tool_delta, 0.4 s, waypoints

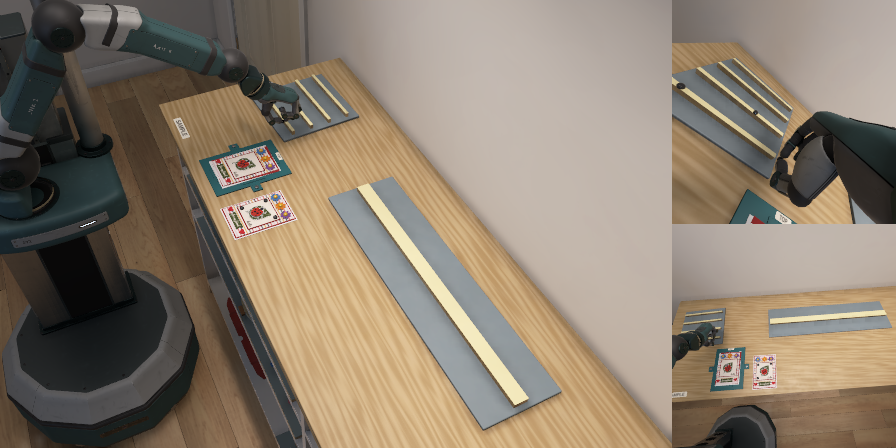R -127 1014 1293, 1 100 0, 92 -1 38, 0, tips 17 36 106, 19 55 108, 7 44 69. Base. Camera 1063, 0 73 68, 100 0 0

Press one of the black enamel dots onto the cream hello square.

R471383500501500507500t500502499i500499499m500500500
